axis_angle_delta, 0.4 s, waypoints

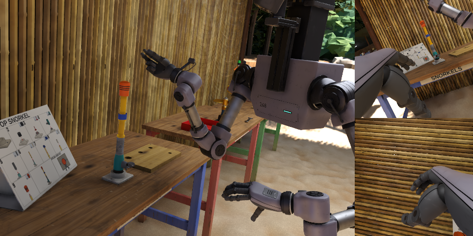R 463 -384 535, 82 -22 53, -18 -97 -13, 56, tips 16 11 125, 24 82 125, 5 82 125, -11 40 66, -27 37 59. L 390 182 121, 17 -64 -75, -52 59 -62, 96, tips 15 12 123, 26 -105 124, 5 -106 125, -16 -106 122, -40 -102 103. Base. Camera 1113 832 587, -55 -80 -22, -83 54 11

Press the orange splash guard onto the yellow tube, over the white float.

done
